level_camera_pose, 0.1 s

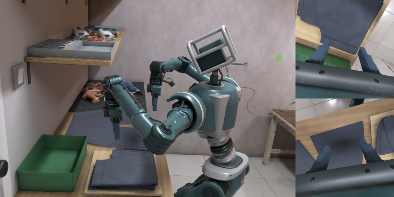R 67 496 1405, 0 100 -1, 4 -1 -100, 66. L -98 496 1052, 9 100 2, 21 0 -98, 66. Base. Camera 1516, 2 31 95, 100 -6 0
R517624601500600499504499400066 L476624513509600502521500402066 B500500500

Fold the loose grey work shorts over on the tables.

B496514495
